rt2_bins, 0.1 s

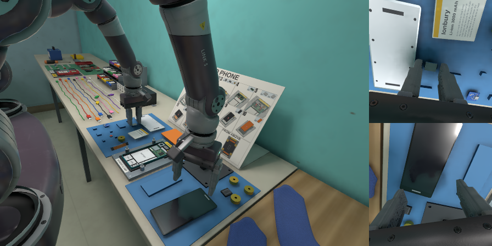R 414 -175 63, 0 0 -100, -41 91 0, 86. L 466 269 27, 0 0 -100, -100 1 0, 30. Base. Camera 137 -439 421, 58 67 -46, 78 -62 8

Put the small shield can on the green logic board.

0 128 128 128 128 128 128 21 128 127 126 128 128 128 174 128 128 128
